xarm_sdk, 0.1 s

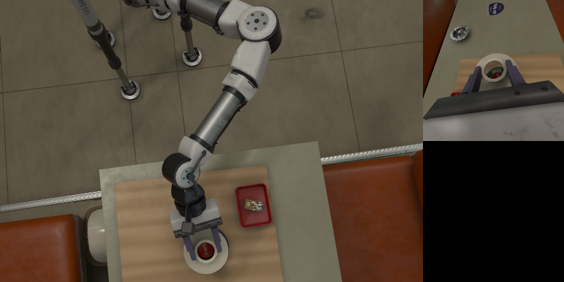R 907 -180 1010, 79 -18 -59, -22 -98 1, 52. Camera 861 -134 2121, -15 8 -98, 49 87 0
arm.set_servo_cartesian([906.9, -179.7, 1009.6, 178.9, -53.9, -11.7])
arm.set_gripper_position(403)

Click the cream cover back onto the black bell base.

arm.set_servo_cartesian([907.4, -179.5, 1000.7, 179.0, -54.0, -11.4])
arm.set_gripper_position(319)
